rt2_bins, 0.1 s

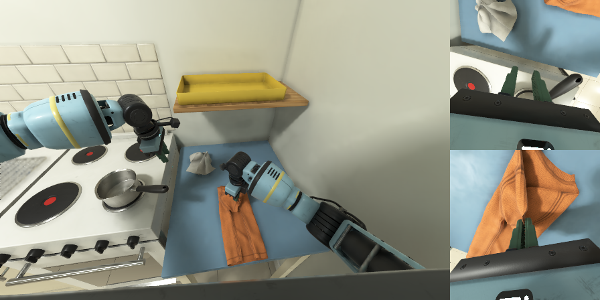R 472 -71 859, 0 0 -100, 80 -60 0, 4. L 533 202 1066, 20 -9 -97, -98 -8 -20, 28. Base. Head -3 40. Camera 101 -4 1449, 76 -4 -64, -5 -100 0

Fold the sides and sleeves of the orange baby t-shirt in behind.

0 129 125 123 128 128 135 241 128 128 128 128 128 128 190 128 128 128 128 128
